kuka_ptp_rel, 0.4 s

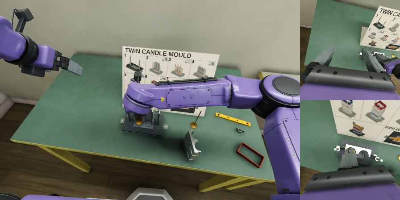R joints 92 14 85 109 35 95 52, 453 76 997, 44 14 -89, 30 -95 0, 2. L joints 151 81 57 128 63 99 10, 459 299 1184, 52 -6 -85, -11 -99 0, 94. Torso joints 787. Base. Camera 124 5 1494, 59 4 -80, 6 -100 0

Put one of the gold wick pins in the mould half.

R: PTP_REL {A1 -0.52, A2 -0.02, A3 -0.42, A4 -0.25, A5 -0.42, A6 -0.53, A7 0.23}
R: GRIP(0.1)
